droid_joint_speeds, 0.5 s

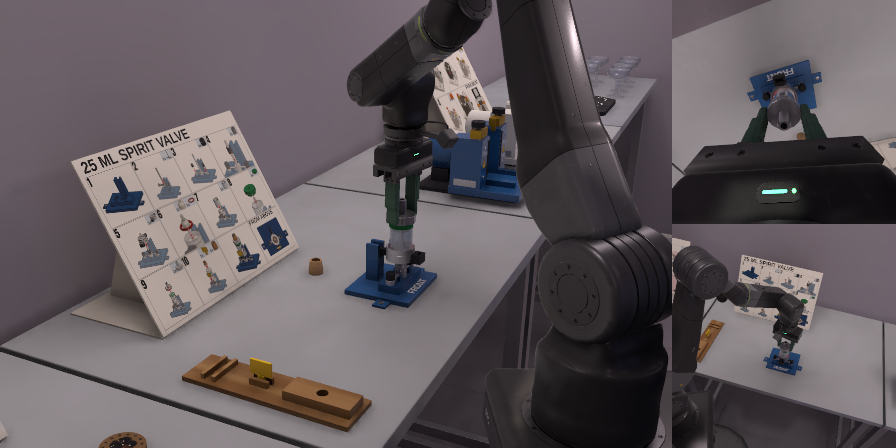R joints 58 35 86 0 59 159, 267 -450 141, 0 0 -100, 60 80 0, 46. Torso joints 455. Base. Camera 350 811 578, 2 -94 -34, -100 -2 0

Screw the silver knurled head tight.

[0.00, 0.00, 0.00, 0.00, -0.01, 0.15, 0.45, 0.000, 0.000, 0.000, 0.000]
